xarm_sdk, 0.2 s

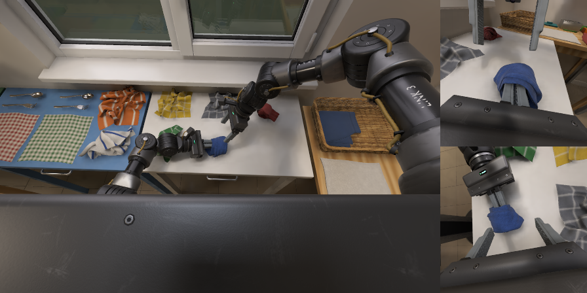R 500 -22 890, -11 45 -89, 99 12 -7, 88. L 467 17 829, 20 -91 -36, -98 -18 -10, 4. Base. Head 0 64. Camera 112 0 1538, 43 0 -90, 0 -100 0
right.set_servo_cartesian([500.5, -22.3, 890.3, -175.8, -27.1, 94.7])
right.set_gripper_position(676)
left.set_servo_cartesian([467.4, 16.9, 829.2, -164.7, -68.1, -94.0])
left.set_gripper_position(28)
base.move(0.0, 0.0, 0.0)
head.move(0.1, 64.2)

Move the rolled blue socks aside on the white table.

right.set_servo_cartesian([485.2, -22.5, 886.5, -178.9, -23.5, 101.3])
left.set_servo_cartesian([467.4, 17.1, 829.2, -165.1, -68.2, -93.6])
left.set_gripper_position(0)
